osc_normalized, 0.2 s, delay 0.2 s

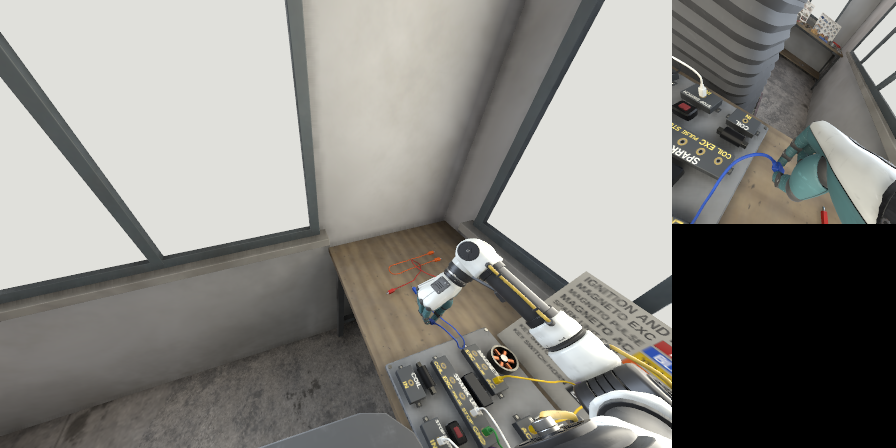R 325 -372 130, -12 0 -99, -4 100 0, 1, tips 15 35 124, 16 56 125, 7 45 63, -10 43 56, -22 42 51. Base. Camera 84 -41 738, 75 -19 -63, -25 -97 -1

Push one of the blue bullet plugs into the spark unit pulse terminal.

[-0.211, -0.020, -0.030, 0.009, 0.177, -0.044, 1.00, -0.005, -0.050, 0.019, -0.011, 0.043, 0.025, 0.000, 0.000, 0.000, 0.000, 0.000, 0.000, 0.000, 0.000, 0.000, 0.000, 0.000, 0.000]
